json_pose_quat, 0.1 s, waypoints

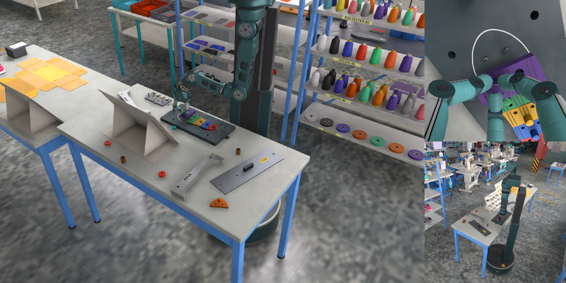R 73 -347 71, -5 2 -100, -27 96 3, 9, tips 0 -13 151, 10 6 152, -12 7 151. Base. Camera 1652 324 1204, -75 -24 -62, -30 95 -1
{"arm": {"position": [0.073, -0.347, 0.071], "rotation": [0.024, 0.136, -0.990, -0.012], "gripper": 0.009, "thumb": [0.000, -0.013, 0.151], "index": [0.010, 0.006, 0.152], "middle": [-0.012, 0.007, 0.151]}, "base": [0.000, 0.000, 0.000]}

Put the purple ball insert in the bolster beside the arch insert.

{"arm": {"position": [0.071, -0.347, 0.059], "gripper": 0.000, "thumb": [0.000, 0.001, 0.144], "index": [-0.010, -0.003, 0.139], "middle": [0.009, -0.002, 0.138]}, "base": [0.000, 0.000, 0.001]}
